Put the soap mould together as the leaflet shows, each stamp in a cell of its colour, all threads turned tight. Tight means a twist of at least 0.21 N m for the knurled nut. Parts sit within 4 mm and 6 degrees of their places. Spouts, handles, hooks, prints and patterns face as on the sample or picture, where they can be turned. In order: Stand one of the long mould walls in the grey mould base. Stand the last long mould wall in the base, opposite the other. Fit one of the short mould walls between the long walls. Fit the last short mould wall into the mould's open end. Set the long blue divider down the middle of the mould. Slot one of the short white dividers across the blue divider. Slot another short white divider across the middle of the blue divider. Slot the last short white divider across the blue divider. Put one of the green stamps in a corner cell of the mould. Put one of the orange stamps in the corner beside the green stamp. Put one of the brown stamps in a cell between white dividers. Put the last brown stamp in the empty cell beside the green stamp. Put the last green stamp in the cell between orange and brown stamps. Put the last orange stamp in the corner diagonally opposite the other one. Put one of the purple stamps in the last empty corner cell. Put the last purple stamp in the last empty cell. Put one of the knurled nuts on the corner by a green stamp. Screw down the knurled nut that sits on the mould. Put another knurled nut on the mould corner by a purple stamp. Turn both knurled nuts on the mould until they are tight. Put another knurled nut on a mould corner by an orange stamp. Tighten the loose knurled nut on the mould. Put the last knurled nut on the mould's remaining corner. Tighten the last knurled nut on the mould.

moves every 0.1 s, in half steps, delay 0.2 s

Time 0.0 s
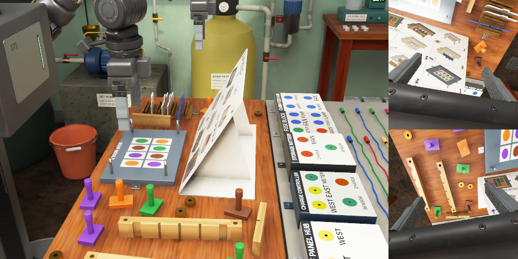C527 R462592438500600500508500600110e412514402 L500584547500600500508500600110e445514580

hold
R500498500
R500492500e500494500 Le503496503
R500486500e500486500 L500502500e506492509
R500478500e500478500 Le509488512
R498472500e500472500 Le512486516
R500466500e500466500 Le514482517
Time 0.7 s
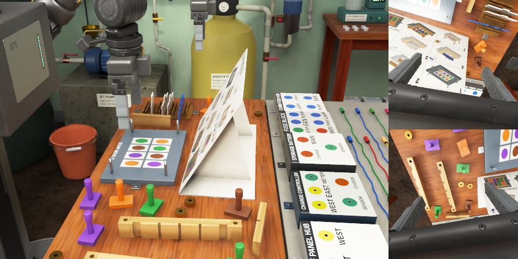C527 R462590438500600500508500600110e412512402 L501584547500600500508500600110e445513581

R500462500e500460500 Le516478517
R500458500e502456500 Le516478517
R500456502e500456500 Le518478516
R500454502e500456500 Le516478517
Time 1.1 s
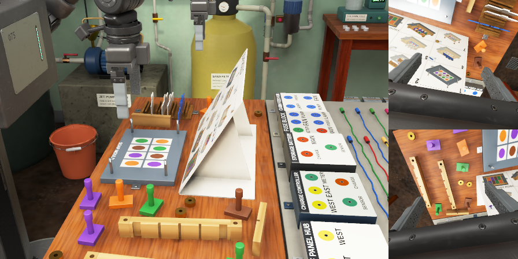C527 R462584438500600500508500600110e412506402 L501584547500600500508500600110e448510584

R500454500e500456500 Le516478515
R498456500e500456500 Le515478513
R498460500e500458500 Le515480511
R500464500e500462500 Le512482509
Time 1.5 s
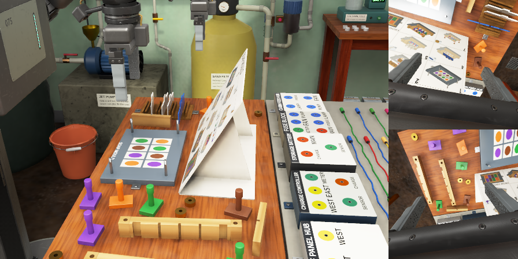C527 R462575438500600500508500600110e412497402 L501584547500600500508500600110e451505587

R500468500e500468500 Le510486508
R500474500e500476500 L500498500e507488505
R500482500e500482500 Le505490503
R500490500e500490500
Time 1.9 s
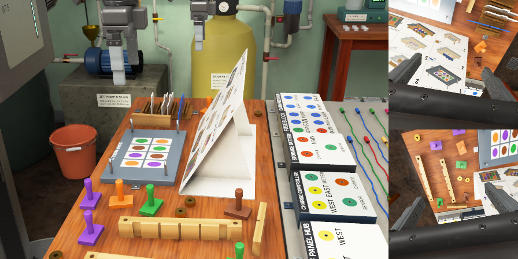C527 R462568438500600500508500600110e412490402 L501585547500600500508500600110e454502588

hold
hold
R500498500
hold
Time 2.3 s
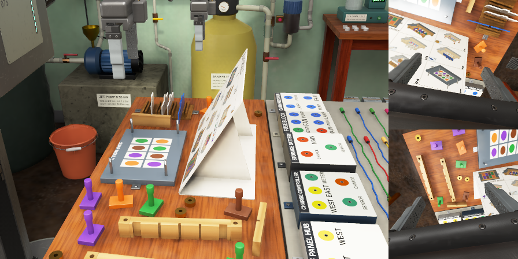C527 R462565438500600500508500600110e412487402 L500585547500600500508500600110e455500589

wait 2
B509500507
B523500519
B536501530
R515506505 L513508505 B538501532
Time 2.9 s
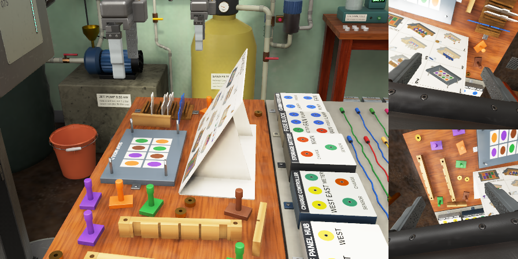C527 R463565438500600500508500600110e413487402 L501584548500600500508500600110e455500589

B529501525
hold
L483488496
R465490491
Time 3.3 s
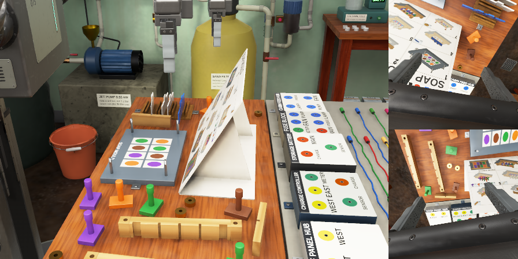C527 R486566448499600500500500600110e436487407 L515586560499600500500500600110e463500597

hold
hold
hold
hold
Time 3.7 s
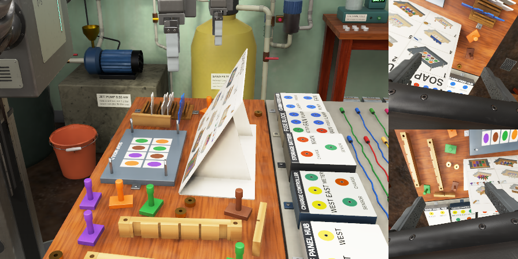C527 R483565447500600500499500600110e435487405 L512584559500600500500500600110e462499599

hold
hold
L485490497
hold
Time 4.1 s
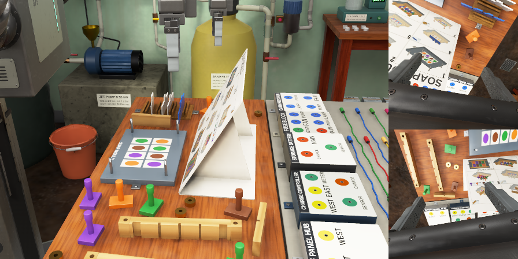C527 R486566448499600500499500600110e437487407 L514586560499600500499500600110e463500597

R498502498500496500460 L497502503500504500460 B500500500
R506520490500482502460 L498516502500518502460e503510512
R503534477500464502460 L490524500500534502460e505514521
R492544465500448500460 L473526500500550500460
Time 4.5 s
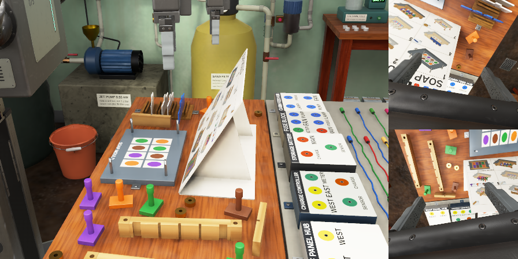C527 R483565447500600500499500600110e437487407 L512584560500600500500500600110e463500597

R484546458500438498460 L461526501500560498460
R484552455500430498465 L457530501500568498460
R490556455500428498500 L462534503500570500500
R492560455498428500500e491528467 L466538502500570502500
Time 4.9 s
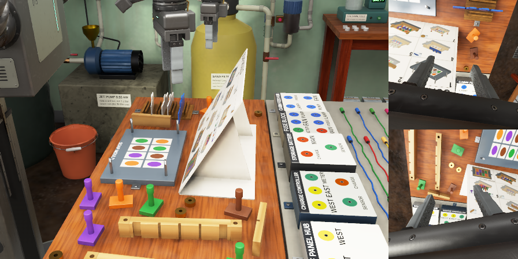C527 R483573442499600500468500595069e437491401 L508589560500600500530500595060e464502601

R492560455498428500500e491528469 L465538500500570502500e496498509
R490556455500428500500e494540462 L461534501500570500500
R487556454500426500500e496552454 L458532503500570498500
R487558452500428500500e493550459 L459534501500570500500
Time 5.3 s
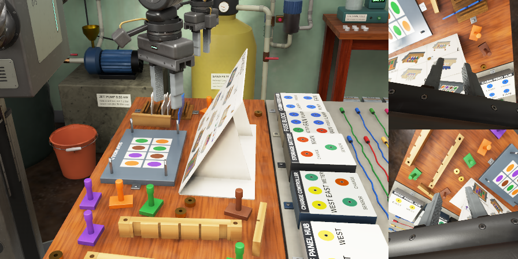C527 R481584433500600499428500569044e435497395 L501596560500600500570500571034e463503604

R489558453500428498500e490546463 L464536502500568500500
R490558455500428498500e489554459 L464538502500568500500e510524516
R490556455498426500500 L462536503500570500500e510526518
R488556456498428500500 L461536501500570500500
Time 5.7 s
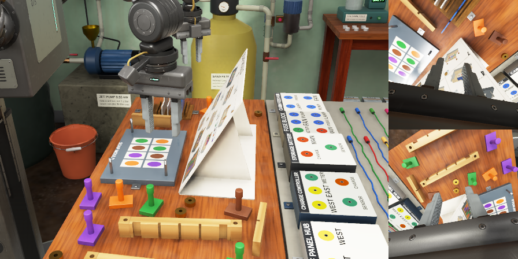C527 R479596424500600500404500526044e434507386 L493603560500600500595499531034e463503606

R490558455500428500500e484552467 L461536501500570500500
R488558456500428500500e481558463 L461534501500570500500
R489558453500428500500e480550468 L461534501502570500500
R489556453500428498500e482550473 L464534502502570500500
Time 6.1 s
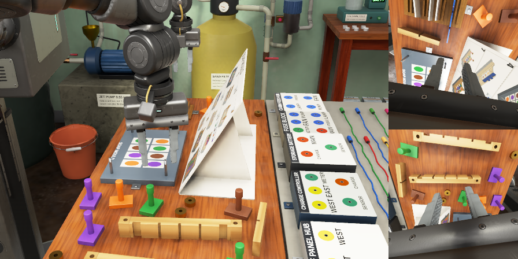C527 R477607415500600500403500478044e431517380 L486610560501600500599499484034e465507609

R490558455500426498500e480550474 L462536503500570500500e514536509
R488556456498426498500e480550476 L462536503500568502500e515540513
R490556455498428500500e479550478 L462536503500570500500e513534505
R490554457500430500500 L464536502500570500500e509520496
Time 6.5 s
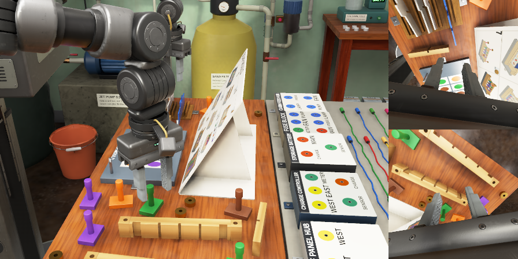C527 R475618406501600500425501434044e428527374 L478617561501600500580499440034e466510609

R490552457500434500500e480542482 L461536501500570500500
R490544463500444498500e483534487 L461536501500570500500
R492534473500458500500e488526491 L461534501500570500500e515542501
R497518486500476500500 L462536503500568500500e515552503
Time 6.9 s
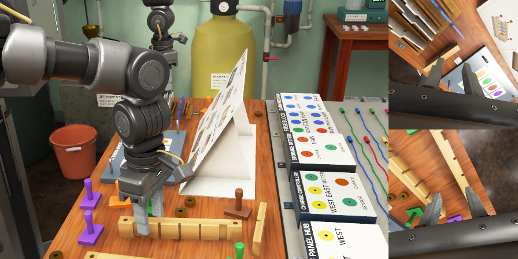C527 R473629397500600500463500407044e424536370 L471624561501600500544500410034e469516609

L466532504500562500500e513544501
L472528502500552500500
L478518501500540500500
L487510499500522500500
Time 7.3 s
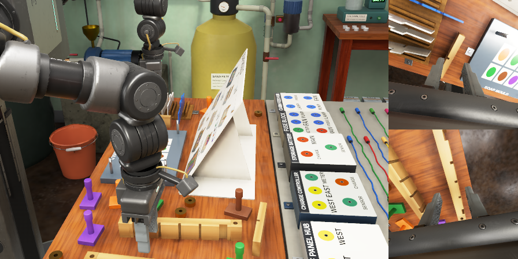C527 R472634394500600500482500402044e422539369 L464631561501600500499500400034e471524609

hold
hold
hold
hold
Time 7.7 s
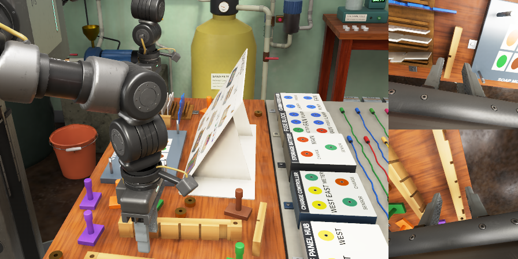C527 R472634393500600500482500402044e422539369 L461634561501600500481500402034e472527608

R500520500
R500542500498498500500e508528500
R500564502e513546501
R502572502e515550505
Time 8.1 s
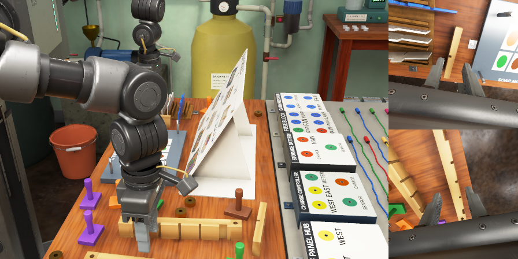C527 R472635394500600500482500402044e423540369 L461634561501600500481500402034e472527608

R502570502e515538505
R500558500e514524507
R500542500
R500528500
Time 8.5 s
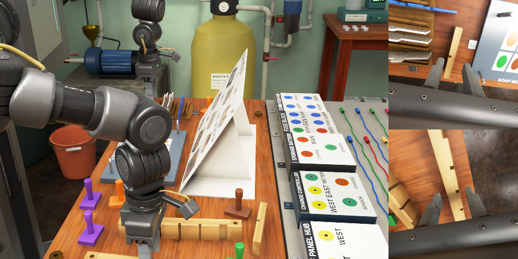C527 R472648394500600499483499402044e426548370 L461634561501600500481500402034e472527608

R500514500
hold
hold
R500498502500500500460
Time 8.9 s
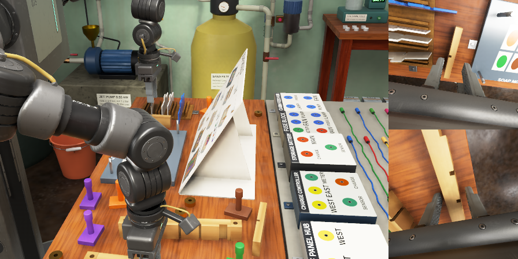C527 R472654394500600499483499402044e428551371 L461634561501600500481500402034e472527608

R500498502500500500460
R500500502500500500462
hold
hold
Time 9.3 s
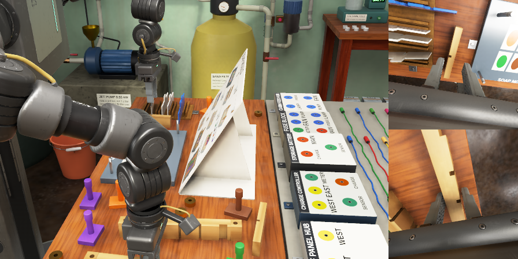C527 R472654394500600499483499402024e428551371 L461634561501600500481500402034e472527608

hold
R500484500
R500464500
R500444500
R498434500
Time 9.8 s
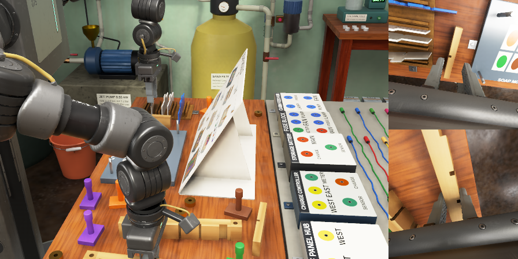C527 R472653394500600499483499402024e427550370 L461634561501600500481500402034e472527608

R498428500
R500430500
R500438502
R500452500
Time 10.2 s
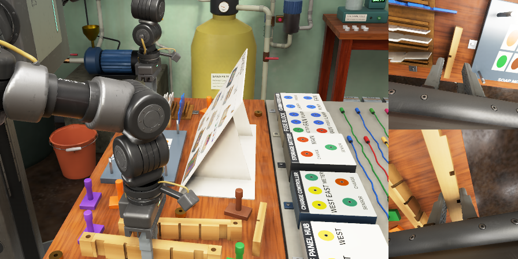C527 R472640394500600499483500402024e424546369 L461634561501600500481500402034e472527608

R500470502
hold
hold
hold
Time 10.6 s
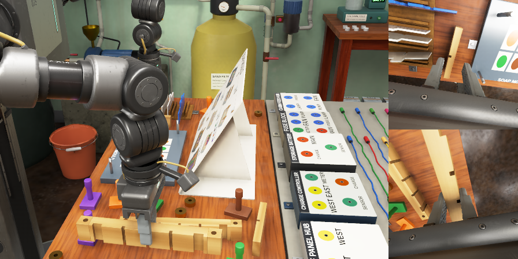C527 R472632394500600499483499402024e422543368 L461634561501600500481500402034e472527608

R495500524500508500500
R489500552500518500500e516492507
R484500582500530500500e530490514
R481498599502536500500e542492523
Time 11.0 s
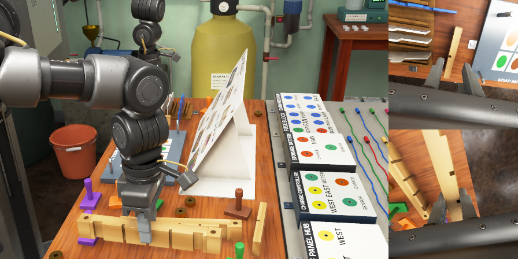C527 R472632396500600499479499402024e422543368 L461634561501600500481500402034e472527608

R478498610502540500500e552494529
R478498612502542500500e562492539
R477500614500542502500
R477500614500542502500
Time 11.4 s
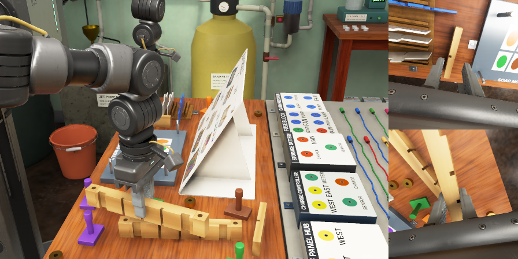C527 R468632416501600499456500410024e430541372 L461634561501600500481500402034e472527608

R477498616500544500500
R479498615502544500500
R487498614502542500500e586494589
R495500614502544502500e585490604
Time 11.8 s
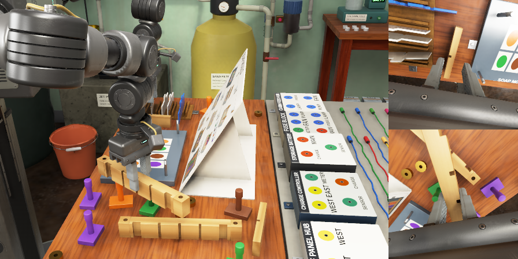C527 R464632438500600499432500427024e445540383 L461634561501600500481500402034e472527608

R511500612500544500500
R521498612500544500500
R530498612500542500500
R533498611502542500500e551496605
